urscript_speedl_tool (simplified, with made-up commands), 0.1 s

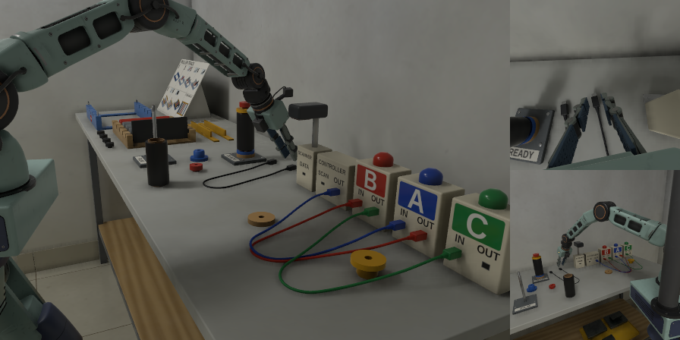R 103 335 1291, 43 82 38, 67 -1 -74, 30. Base. Camera 1244, 0 29 96, 100 0 0

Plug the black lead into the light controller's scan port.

speedl(in_tool([-0.039, -0.009, 0.090, 0.05, 0.00, -0.07]), a=5)
rq_move(199)
set_base([0.000, 0.000, 0.00])
